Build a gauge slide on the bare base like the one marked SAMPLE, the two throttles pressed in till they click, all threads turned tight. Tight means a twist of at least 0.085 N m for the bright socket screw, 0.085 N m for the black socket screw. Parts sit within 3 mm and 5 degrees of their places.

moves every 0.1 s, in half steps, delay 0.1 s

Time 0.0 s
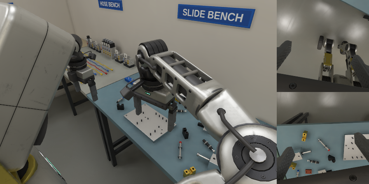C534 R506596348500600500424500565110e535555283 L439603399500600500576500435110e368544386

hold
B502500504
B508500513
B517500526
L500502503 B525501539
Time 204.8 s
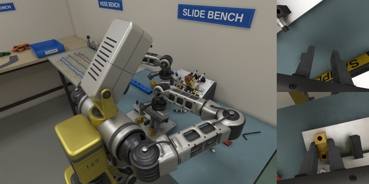C534 R508659397480596483437500578018e568607353 L529649453500600500511500599031e461587475

hold
R501502498500500500510
Re498492499
R500502500
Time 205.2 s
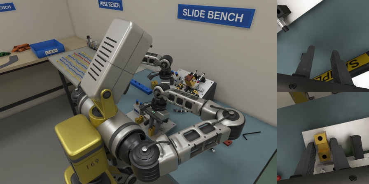C534 R508660397480597483437500578028e568608353 L529649453500600500511500599031e461587475

hold
R500484500 L505488496
R500460500 L514472488501502498500
R503442500500506500500 L532472469501506498500
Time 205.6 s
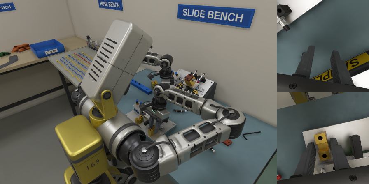C534 R508658397480596483437500578028e568606353 L530647452500600500511500599031e461587474

R506440499501514498500 L558492446500512500500
R516450499501536498500 L562526444500512500500
R528464498501564498500 L542556461e549518476
R537478497501586496500 L519568484
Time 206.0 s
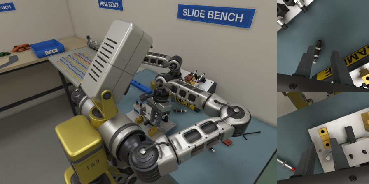C534 R511646397478597488453500588028e568600350 L541648442500600500518500598031e472587468

R541490495500596493500 L506566495
R542500496499600494500 L500550500498502499500
R545502495499602494500e504480436 L500524500
R546504494499600494500e498478444
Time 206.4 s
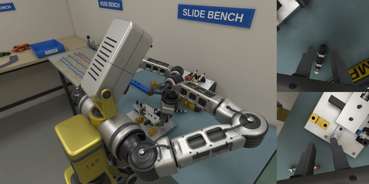C534 R519644396479598504521500598028e571596336 L542660441500600500519500598031e476592467

R546504494496600495500e498480452
R546504494495600497500e495482462
R547504492495602497500e494482467
R547504489495602497500e494484471
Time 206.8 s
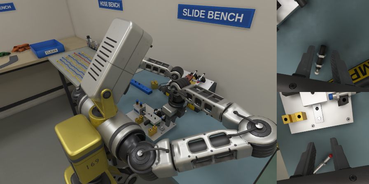C534 R529645394489599514581501558028e570592325 L542660441501600500519500598031e476592467

R547504489495600497500e493484478
R547504489494600498500e494484484
R547504489493600500500e495486489
R545504488494602501500e494488491
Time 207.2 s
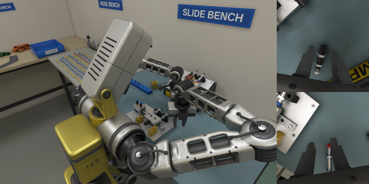C534 R539646392501599513599500488028e569588320 L542660441501600500519500598031e476592467

R544504487496602502500e494490491
R544504487495600504500e496490492
R544504487495600504500
R544504487495600504500
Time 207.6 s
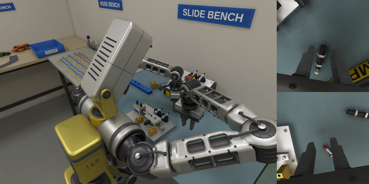C534 R549647389506600506566501424028e568586318 L542660441501600500519500598031e476592467

R544504487498600503500
R543504489499600504500
R540504489501600506500e497496488
R540504489501600506500e495494489
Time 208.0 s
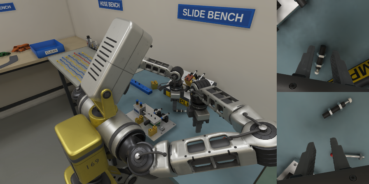C534 R558648387505600500498500400028e568586316 L542660441501600500519500598031e476592467

R541502490501600506500
R537504490502590504500
R527504493500570503500
R518502496502544501500
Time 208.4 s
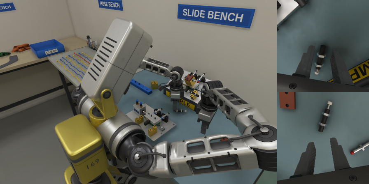C534 R566649384501600500435500424028e567586313 L542660441501600500519500598031e476592467

hold
R503500500500504500500
hold
hold
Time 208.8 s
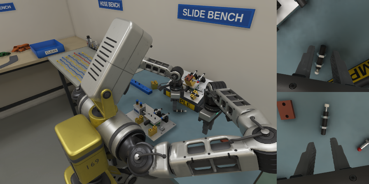C534 R568649384500600500425500433028e567586312 L542660441501600500519500598031e476592467

L497516500
L497530500500498500500
L499534502
L500528500
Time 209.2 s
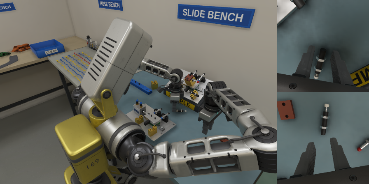C534 R567649384500600500425500433028e567586312 L542664441501600500518500598031e476594468

L500516500
hold
hold
L500500500500500500469
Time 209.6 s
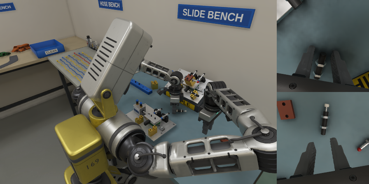C534 R567649384500600500426500433028e567586312 L542667441501600500518500598031e476596468

hold
hold
hold
L500494500
L500466500
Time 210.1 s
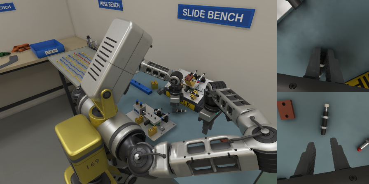C534 R567649384500600500426500433028e567586312 L542667441501600500518500598011e476596468

L500434500
L499412502
L491408499500504500500
L463420486500514500500
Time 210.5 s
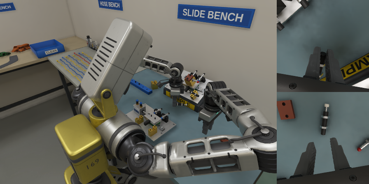C534 R567649384500600500426500433028e567586312 L542653441501600500519500598011e475590468

L430436474502526501500
L401452466500536500500e433464526
L385464462500542500500e423472529
L375476458499546502500e421482527
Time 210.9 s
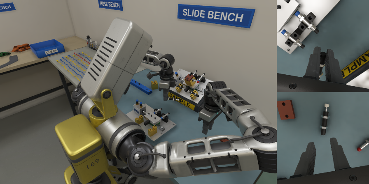C534 R567649384500600500426500433028e567586312 L526640436501600500538499592011e465582471

L374484457499548502500
L374498457499548502500
L378514457500544503500
L401538466500536503500
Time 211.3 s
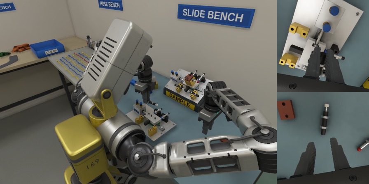C534 R567649384500600500426500433028e567586312 L499638427501600500567499574011e448580477

R500500500 L433560477499526502500e480520515
L465566487
L487558493
L498534499
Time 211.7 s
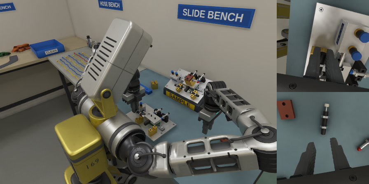C534 R567649384500600500426500433028e567586312 L487649423501600500578500563011e443584480

L500512500
hold
L500500500500502500500
hold
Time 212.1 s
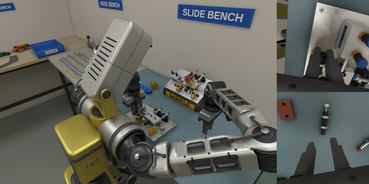C534 R567649384500600500426500433028e567586312 L487652423501600500578500563011e444586480

hold
L500502500
L500508500
L500512500500498500500
L500512500
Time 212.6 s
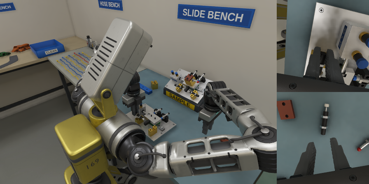C534 R567649384500600500426500433028e567586312 L487653423500600500578500562011e445587480

hold
hold
hold
L500506500502500497500
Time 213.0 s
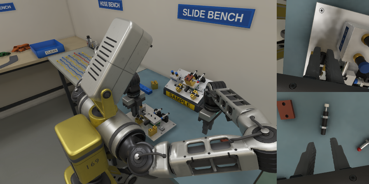C534 R567649384500600500426500433028e567586312 L487655423500600500578500563011e445587481

L498512499505500493500
L498514499
L500510500
L500506500
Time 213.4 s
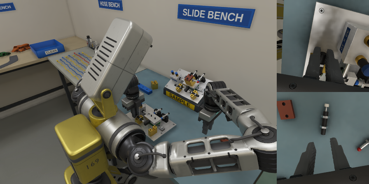C534 R567649384500600500426500433028e567586312 L487657423503600502578496563011e446588481

hold
hold
R500500500500500500503 L500500500500500500511
hold
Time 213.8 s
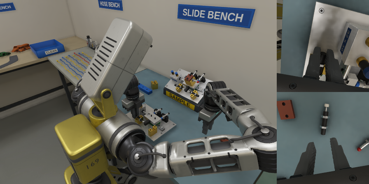C534 R567649384500600500426500433028e567586312 L487658423503600502578496563011e446588481

hold
hold
hold
hold
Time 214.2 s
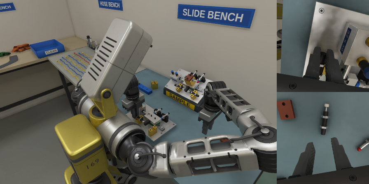C534 R567649384500600500426500433031e567586312 L487658423503600502578496563022e446588481

R500502500500504500500 L500496500
R500518500500528500500 L500472500
R500538500500550500500 L500442500
R498554499500548500500 L500420500e474462489
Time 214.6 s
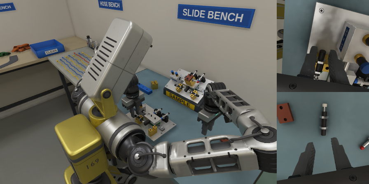C534 R567651384500600500417500444031e567586313 L487654423503600502578496563022e445587481

R500556500500534500500 L501414506500496500500e470462486
R500538500500518500500 L509430526500478500500e466476493
L520456551499456502500e466494500
Re497494500 L530482583499428502500e465508507
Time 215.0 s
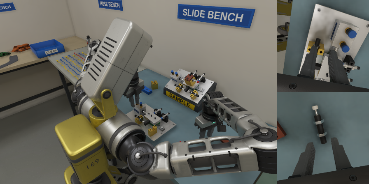C534 R567661384500600500407500463031e569589314 L488638426503600502570496571022e439580479

L538498606499408502500e469516510
L541510615500398500500e476518510
L542518616500396500500e487516508
L542522616500396500500
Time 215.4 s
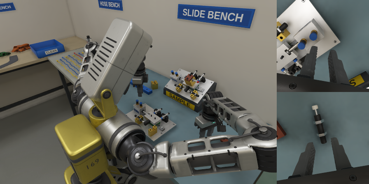C534 R567660384500600500407500463031e568589314 L496638448501600502511498599022e432583480

L544522617500396500500
L544522617500396500500
L545522616501396498500
L544524615501396498500e533504499
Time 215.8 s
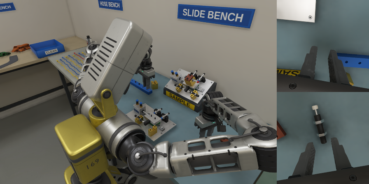C534 R567660384500600500407500463031e568588314 L505642472499600501440499580022e433586482

L544524617501396498500
L544522617501396498500
L543522612503398500500
L535520592503416500500
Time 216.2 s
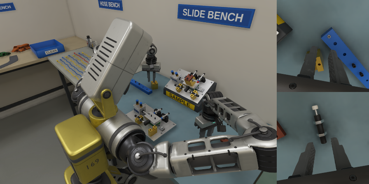C534 R567660384500600500407500463031e568589314 L514646497499600500401499516022e442588481

L528514567503440500500
L516508536501468498500
L506504512501488498500
hold
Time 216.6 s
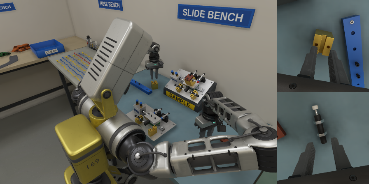C534 R567660384500600500407500463031e568589314 L519649509499600500402499479022e453592480

hold
R500516500 L502500501502502501536
R498532499
R498534499 L501502498500500500500
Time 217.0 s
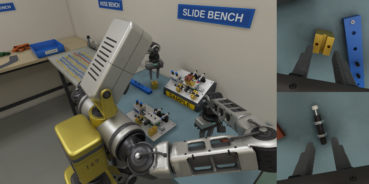C534 R567663384500600500407500463031e569589314 L519648509499600501402499479052e453592480

R500526500
R500514500 L500500500
hold
hold
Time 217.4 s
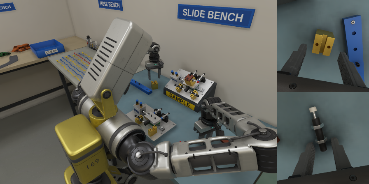C534 R567667384500600500407500463031e570591315 L519649509499600500402500479058e453592480

hold
R500500500500500500469
hold
hold
hold
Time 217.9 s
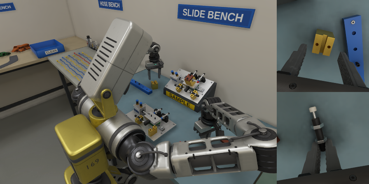C534 R567667384500600500407500463011e570591315 L519649509499600500402500479058e453592480

R499490502
R497468500500496500500
R486452502500476500500
R470450503500446500500
R458458507500424500500
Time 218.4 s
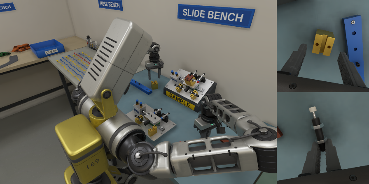C534 R566661384500600500410500456011e569589314 L519649509499600500402500479058e453592480

R451468507500412500500e496484509
R448476507500406500500
R445482508500404500500
R445486508500404500500
